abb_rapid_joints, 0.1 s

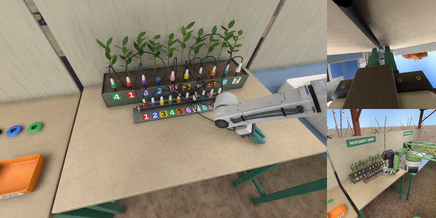R joints 48 88 -135 98 81 -101 2, 703 -271 18, -49 -66 -57, 80 -59 0, 17. Torso joints 460. Base. Head -12 50. Camera 518 179 537, 63 -13 -77, -21 -98 0
MoveAbsJ [48.0,88.0,-134.8,98.3,80.8,-101.4,1.5], vmax, fine, tool0;
g_MoveTo 17.3;
Set_torso [459.7];
Set_base [0.0,0.0,0.0];
Set_head [-11.9,50.0];

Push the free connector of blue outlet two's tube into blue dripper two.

MoveAbsJ [48.0,88.0,-134.8,98.3,80.8,-101.3,1.5], vmax, fine, tool0;
g_MoveTo 0.1;
Set_base [0.1,0.0,0.0];
